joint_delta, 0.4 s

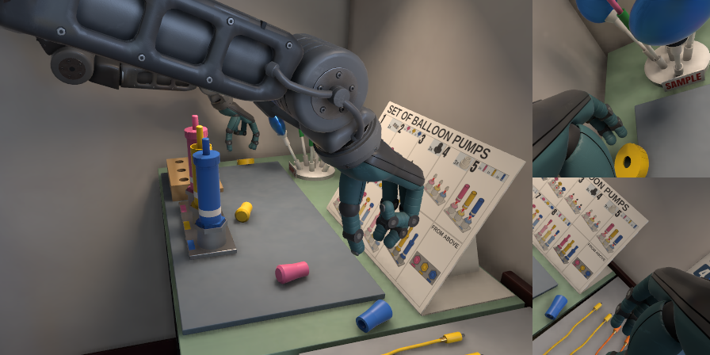R joints 37 79 -60 90 87 -31 -9, 524 -490 1010, -1 0 -100, 96 27 -1, 26, tips 15 26 125, 24 67 126, 6 68 125, -10 40 66. L joints 12 22 -6 70 15 -52 21, 565 393 833, -9 -9 -99, -94 -32 11, 65, tips 15 -7 124, 24 -87 126, 6 -87 125, -10 -40 66. Torso joints 532. Base. Camera 281 -912 1285, 25 89 -38, 96 -27 -1

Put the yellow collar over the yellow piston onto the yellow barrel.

R500500500500500500500499t500500500i500500500m500500500r500500500 L547489487414508530477501t501500500i500500500m499499500r500500500 B500500500
